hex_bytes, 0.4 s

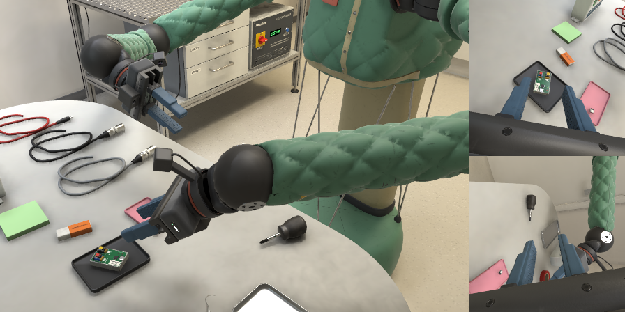R -106 404 728, 74 38 -55, 30 -93 -23, 32. L -147 467 512, -79 58 21, 25 0 97, 45. Camera 577, 0 56 83, 100 -1 0

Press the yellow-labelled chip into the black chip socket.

done
